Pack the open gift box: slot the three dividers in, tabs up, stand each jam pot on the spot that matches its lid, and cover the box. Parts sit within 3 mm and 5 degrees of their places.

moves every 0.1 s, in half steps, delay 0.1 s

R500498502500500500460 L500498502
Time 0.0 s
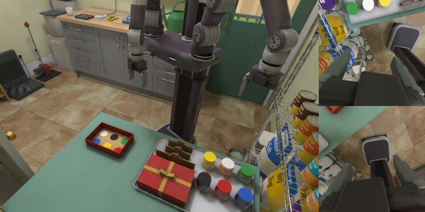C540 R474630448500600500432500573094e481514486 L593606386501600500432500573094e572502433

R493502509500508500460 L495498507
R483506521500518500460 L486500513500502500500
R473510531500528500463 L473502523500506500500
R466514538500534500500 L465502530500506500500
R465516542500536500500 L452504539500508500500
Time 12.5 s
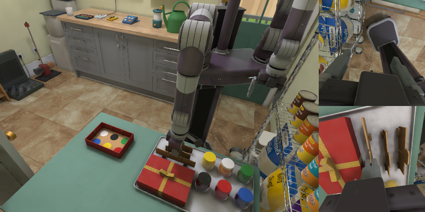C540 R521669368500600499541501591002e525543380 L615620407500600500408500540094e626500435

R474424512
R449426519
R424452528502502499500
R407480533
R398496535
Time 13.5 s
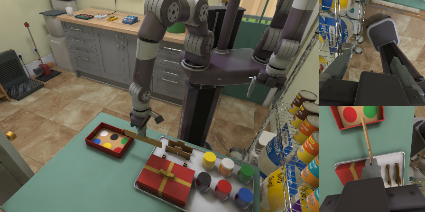C540 R478654383501600499541500591002e498533401 L615620407500600500408500540094e626500435

R397500536
R397500536501502502500
R400500537
R401504535
R418522531
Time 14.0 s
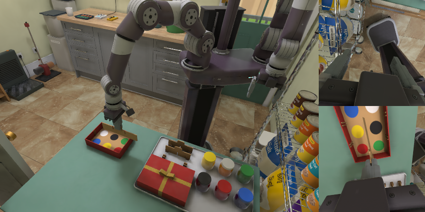C540 R451655392501600500542500591002e484540411 L615620407500600500408500540094e626500435

R439538522
R467536513
R486528505
R497514502
hold
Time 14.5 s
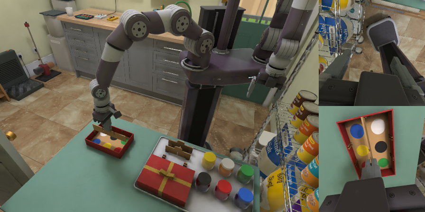C540 R442663395501600500542500591002e478549412 L615620407500600500408500540094e626500435

hold
hold
R501500502
R502502503
R501504504498498501500
R502506503
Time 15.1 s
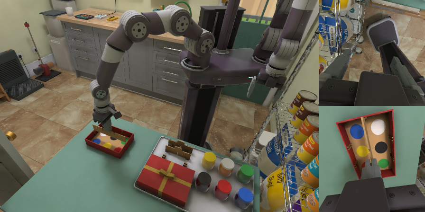C540 R442664395500600500542500591002e478550413 L615620407500600500408500540094e626500435

R501506502
R500504500
R500502500
R503502500
R503502500
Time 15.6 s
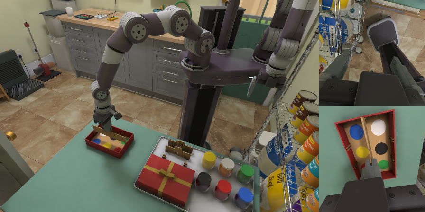C540 R442665396500600499541500591002e478551413 L615620407500600500408500540094e626500435

R501502502
R501502502
R501502502
R503504500
R503506500
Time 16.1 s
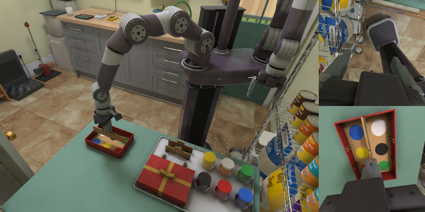C540 R441667396500600499541501591002e477552412 L615620407500600500408500540094e626500435

R501508502
R501508502
R501508502
R503508500
R503508500
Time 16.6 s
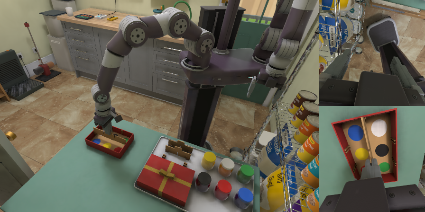C540 R442669396500600500541500591002e477554412 L615620407500600500408500540094e626500435

R501508502
R501508502
R501508502
R503508500
R501508502
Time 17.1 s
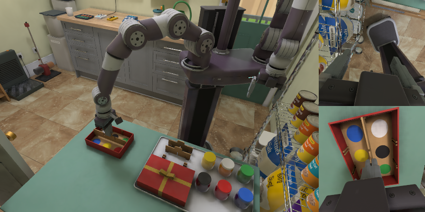C540 R442672396500600500541500591002e476557412 L615620407500600500408500540094e626500435

R501508502
R501508502
R503506500
hold
R501498502
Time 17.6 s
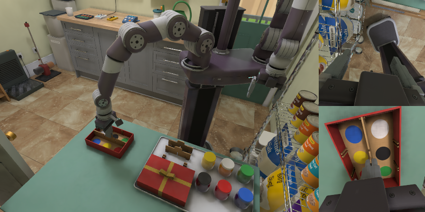C540 R442675396500600500541501591002e476559412 L615620407500600500408500540094e626500435

hold
hold
R503498500
hold
hold
R503498500500500500515
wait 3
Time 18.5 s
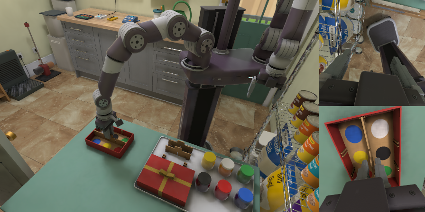C540 R442675395500600500541500591017e476559412 L615620407500600500408500540094e626500435

R501492502
R501476502
R507460500
R522442496
R547438492
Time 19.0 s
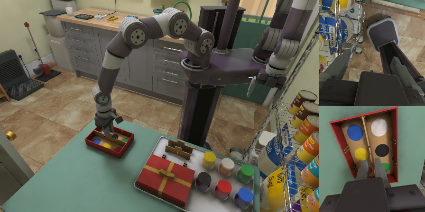C540 R444667395499600499541501591017e478551412 L615620407500600500408500540094e626500435

R577456486
R600478479
R607492478
R609496477
R610498479500498497500
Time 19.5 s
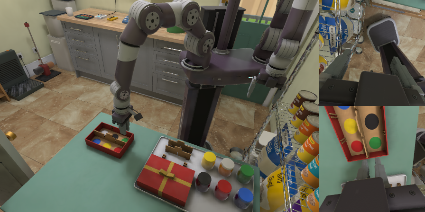C540 R468661389499600500541501591017e490539405 L615620407500600500408500540094e626500435

R610498479
R610498479
R610498479
R608500480
R608500480
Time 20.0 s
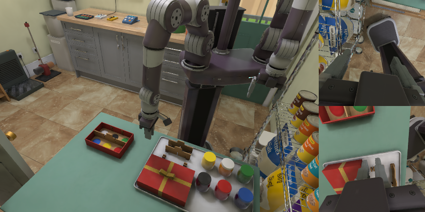C540 R497661383500600500540500591017e506535395 L615620407500600500408500540094e626500435

R607500478e583500474 Le499500498
R604502478e590504486 Le498500497
R594506481e584510494 Le498500497
R575512486e567516499 Le498500497
R547516489e544520504 Le498500497
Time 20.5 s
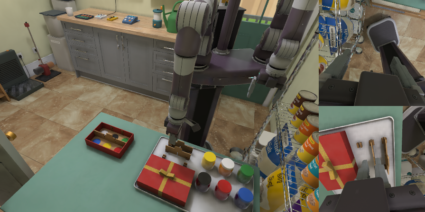C540 R523663378500600500540500591017e526537389 L615620407500600500408500540094e626500434

R521514494e522520503
R508508497500500500500e510512503
Re505504504
hold
hold
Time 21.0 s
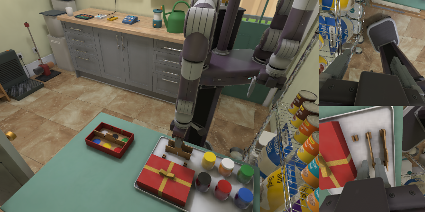C540 R525665377500600500541500591017e529540389 L615620407500600500408500540094e626500435

R502510503
R502522503e502524499 Le499500498
R501530502e502532503 Le498500497
R501532502
R501528502
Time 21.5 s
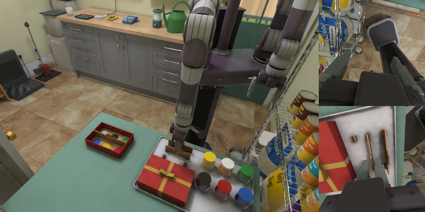C540 R526672377500600500540500591017e529546388 L615620407500600500408500540094e626500434

R501520502
R501510502
hold
hold
R501496502500500500483
R501498502
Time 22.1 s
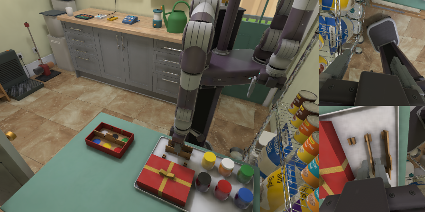C540 R526675377500600500540500591017e529549387 L615620407500600500408500540094e626500434

hold
hold
R501496502
R501486502
R501472502
R501452502
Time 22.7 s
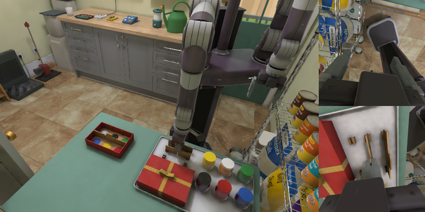C540 R526673377500600500540500591002e529546388 L615620407500600500408500540094e626500434

R500436503
R491426505500494500500
R479428506501488502500
R457450513503478500500
R435476517502468499500
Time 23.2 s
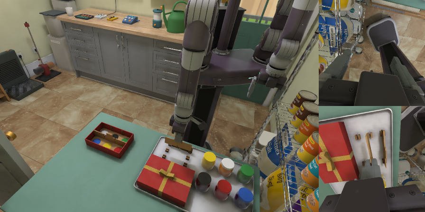C540 R522656378500600499534501594002e527531396 L615620407500600500408500540094e626500434

R423492518500464500500
R422498520501464502500
R422498520501464502500
R422498520501462502500
R423498521501462502500
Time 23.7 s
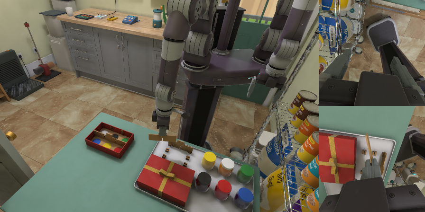C540 R502654382501600500502500600002e513531401 L615620407500600500408500540094e626500434

R422498520500464503500
R423500521500464503500
R420498521501462502500
R422498520501462502500
R422498520500464500500
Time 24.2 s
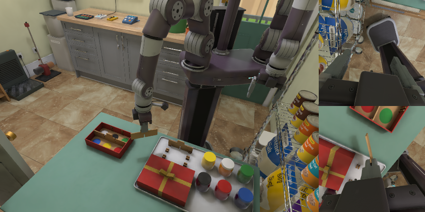C540 R481654388501600500468500595002e501534407 L615620407500600500408500540094e626500434

R423500521500464500500
R423500521501464502500
R422498520500464503500
R422498520500464503500
R423500521501462502500
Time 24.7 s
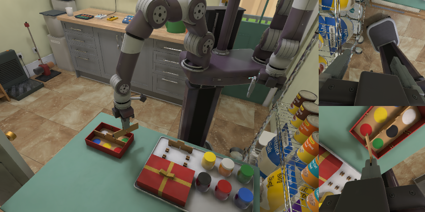C540 R460654393501600500438501579002e490538412 L615620407500600500408500540094e626500434

R423500521501462502500
R422502520500464503500
R423506518498464501500
R437522516498466501500
R453536514500470503500
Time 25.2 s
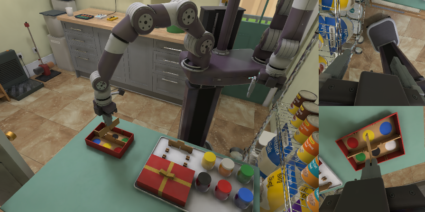C540 R439655398501600500415501553002e480547416 L615620407500600500408500540094e626500434

R472536509500480503500
R488526504
R500512503501498502500
hold
hold
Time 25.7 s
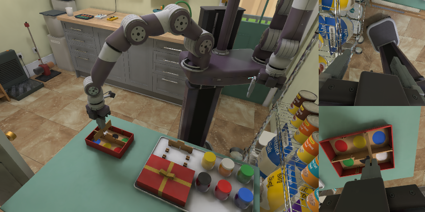C540 R434663399500600500410500543002e478554416 L615620407500600500408500540094e626500434

hold
R500500500
R502504499500496500500
R503506498
R503508498500496500500
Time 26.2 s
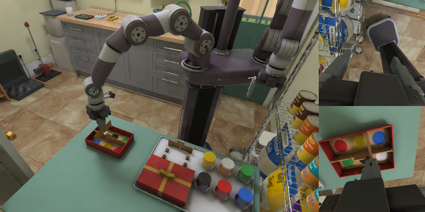C540 R434663399500600501409500541002e478555416 L615620407500600500408500540094e626500434

R503508500
R503506500
R503504500
R501502502
R501502502
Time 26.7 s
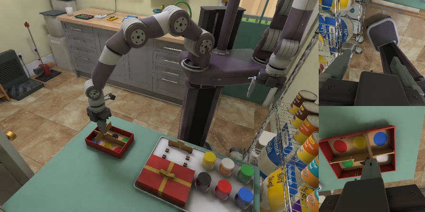C540 R434666399500600501408500540002e477556416 L615620407500600500408500540094e626500434

R501502502
hold
R503502500
R503504500
R501506502
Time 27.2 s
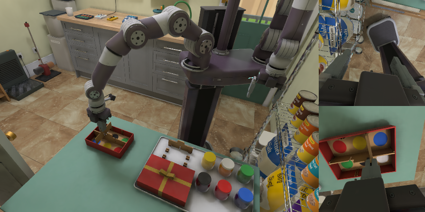C540 R434667399500600501408500540002e477557416 L615620407500600500408500540094e626500434

R501506502
R503508500
R503508500
R501508502
R501508502
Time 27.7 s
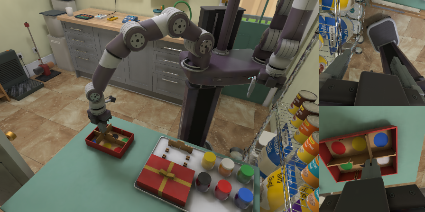C540 R434669399500600501408500540002e477560416 L615620407500600500408500540094e626500434

R501508502
R503508500
R503508500
R501508502
R501508502
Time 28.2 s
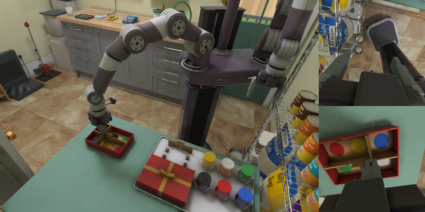C540 R434672399500600501408500540002e476562415 L615620407500600500408500540094e626500434

R501508502
R503508500
R503506500
hold
R501498502
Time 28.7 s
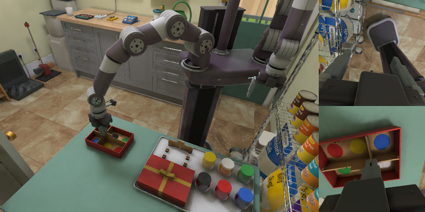C540 R434674399500600500408500540002e476564415 L615620408500600500408500540094e626500434

hold
hold
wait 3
R503496500
R502494499
R500494500
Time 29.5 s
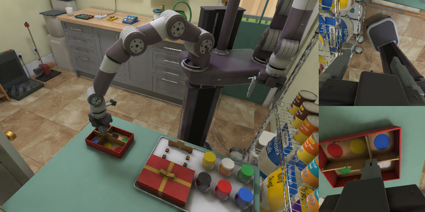C540 R435674399500600501408500540002e476563415 L615620407500600500408500540094e626500434

hold
R501498502
R503504500
R503506500
hold
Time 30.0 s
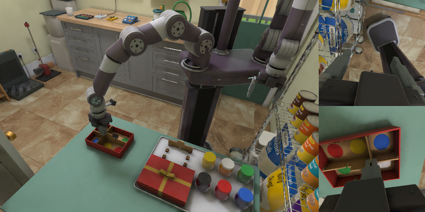C540 R434674398500600500408500540002e476564415 L615620408500600500408500540094e626500434

R501498502
hold
hold
R503498500
hold
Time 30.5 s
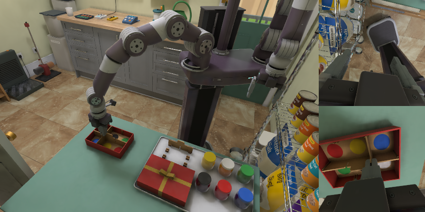C540 R434674399500600500408500540002e476564415 L615620407500600500408500540094e626500434

hold
R501496502
R501494502
R503494500
hold
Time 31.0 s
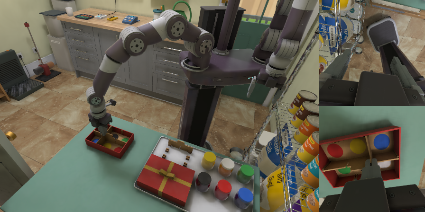C540 R434674399500600501408500540002e476563415 L615620407500600500408500540094e626500434

R503498500
R503504500
R503506500
hold
R501498502
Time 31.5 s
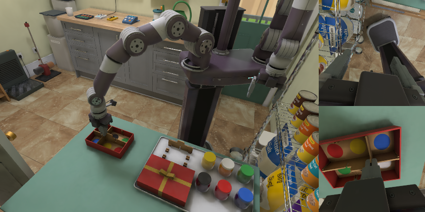C540 R435674398500600500408500540002e476564415 L615620408500600500408500540094e626500434

hold
hold
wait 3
R498498501500500500510
R497498502
hold
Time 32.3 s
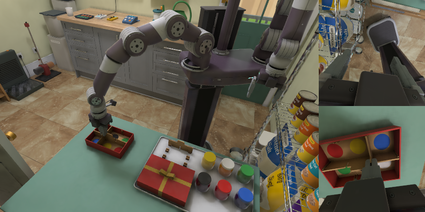C540 R434674399500600500408500540012e476564415 L615620407500600500408500540094e626500434

R501494502
R503480500
R506462501500502500500
R517446499500512500500
R536442498500524500500
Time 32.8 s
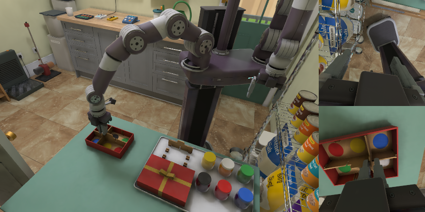C540 R435669399500600500409500542012e477557416 L615620407500600500408500540094e626500434

R558456493500532500500
R577474492500536500500
R584488491500538500500
R587496491500538497500
R588498490500538497500
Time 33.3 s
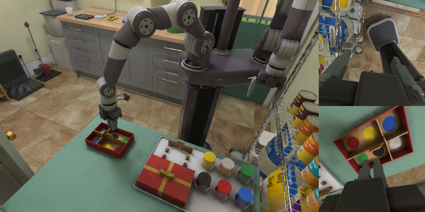C540 R452661396499600500427499568012e487544413 L615620407500600500408500540094e626500434

R585498490499538498500
R585498490499538498500
R587498491499540498500
R587498491500540500500
R585498493502538499500
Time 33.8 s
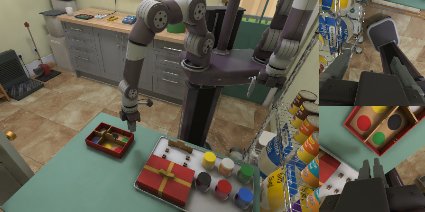C540 R475661393499600500456500590012e497538408 L615620407500600500408500540094e626500434

R587500491500538497500
R585500490499538498500
R587498491499538498500
R585498493499538498500
R584498491500538500500e553494477
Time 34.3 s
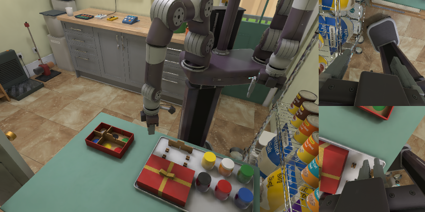C540 R498661390500600500490500599012e509535401 L615620407500600500408500540094e626500434

R585498490500538500500e560498479
R585500490500538500500e561498478
R584502491500538500500
R578506490500538500500
R570510489500534500500
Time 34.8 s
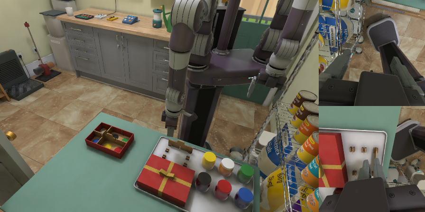C540 R520662388499600500525500597012e525536394 L615620407500600500408500540094e626500434

R550514492499524498500
R528516496499512498500
R510510497499504498500
hold
hold
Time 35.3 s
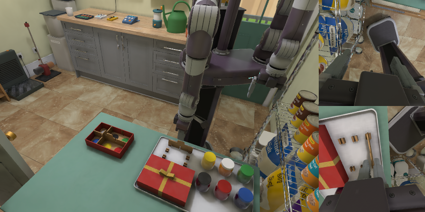C540 R529666386499600500540500592012e532539394 L615620407500600500408500540094e626500434

R501498502
R501500502500500500505
R503508500
R502520499500502500500
R503530500
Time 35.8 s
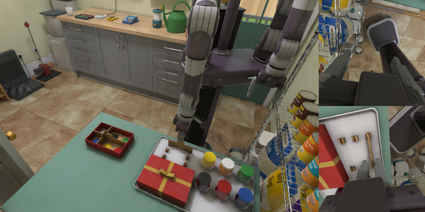C540 R530667386500600500540500592017e532542394 L615620407500600500408500540094e626500434

R501534502
R501526502499500498500
R501518502
R501508502
hold
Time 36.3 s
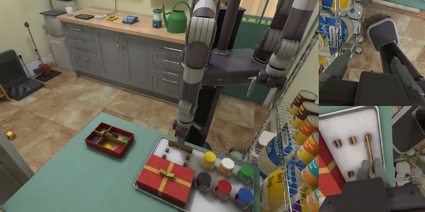C540 R530675386501600500541500591017e532548395 L615620407500600500408500540094e626500434

hold
hold
hold
R501498502500500500483
hold
hold
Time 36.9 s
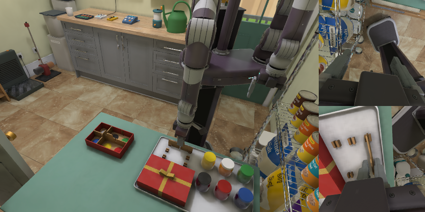C540 R530675386500600500541500591002e532548396 L615620407500600500408500540094e626500434

hold
R501496502
R500486500
R500470500
R501452502
R500436503
